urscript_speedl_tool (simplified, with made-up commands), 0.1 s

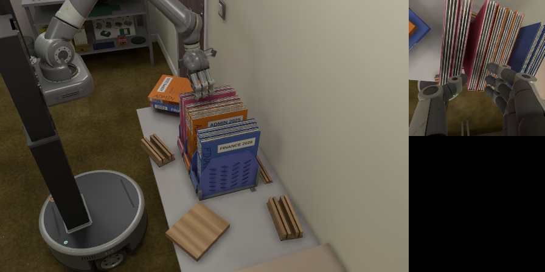R -12 808 1172, 15 97 -18, 45 -23 -86, 39, tips 0 -32 176, 30 30 178, 0 30 179, -30 30 179. Base. Camera 1181, 1 67 74, 100 -1 0

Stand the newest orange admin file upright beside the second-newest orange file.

speedl(in_tool([0.024, -0.240, -0.010, -0.16, -0.05, -0.26]), a=5)
rq_move(185)
set_thumb([0.000, 0.000, 0.000])
set_index([0.000, 0.000, 0.000])
set_middle([0.000, 0.000, 0.000])
set_ring([0.000, 0.000, 0.000])
set_base([0.000, 0.000, 0.00])
